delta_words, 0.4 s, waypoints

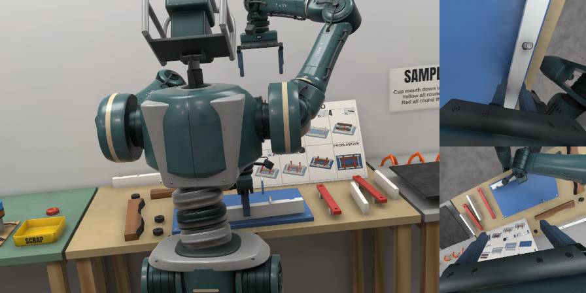R 111 207 1594, 0 100 0, -99 0 13, 110. L 25 604 1448, 1 100 0, 5 0 -100, 24. Base. Camera 1550, -2 26 96, 100 9 0

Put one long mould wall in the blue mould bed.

R right 0 L down 5 tipaway 0 close 24 B500500500
